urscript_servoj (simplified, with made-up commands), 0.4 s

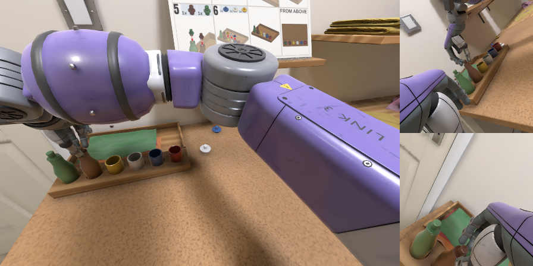R joints 139 -6 -90 79 -117 80 -102, 561 190 128, 6 2 -100, 98 19 6, 19, tips 15 29 125, 24 64 125, 6 62 125, -10 42 57. L joints 125 110 -88 111 137 -52 -60, 414 389 98, 24 -24 -94, -66 67 -34, 51, tips 15 -14 124, 21 -80 125, 4 -80 125, -13 -81 122. Torso joints 254. Base. Head -17 36. Camera 214 -26 371, 77 -24 -59, -29 -96 0
right: servoj([2.4268, -0.1009, -1.5780, 1.3810, -2.0409, 1.3975, -1.7866])
right: rq_move(205)
right: set_thumb([0.015, 0.029, 0.125])
right: set_index([0.024, 0.064, 0.125])
right: set_middle([0.006, 0.062, 0.125])
right: set_ring([-0.010, 0.042, 0.057])
left: servoj([2.1817, 1.9115, -1.5383, 1.9421, 2.3981, -0.9129, -1.0538])
left: rq_move(119)
left: set_thumb([0.015, -0.014, 0.124])
left: set_index([0.021, -0.080, 0.125])
left: set_middle([0.004, -0.080, 0.125])
left: set_ring([-0.013, -0.081, 0.122])
set_torso([0.254])
set_base([0.000, 0.000, 0.0000])
set_head([-0.2977, 0.6283])

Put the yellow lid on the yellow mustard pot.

right: rq_move(182)
right: set_thumb([0.015, 0.025, 0.125])
right: set_index([0.024, 0.068, 0.125])
right: set_middle([0.006, 0.068, 0.126])
right: set_ring([-0.010, 0.041, 0.065])
left: set_index([0.021, -0.079, 0.125])
left: set_ring([-0.013, -0.080, 0.122])
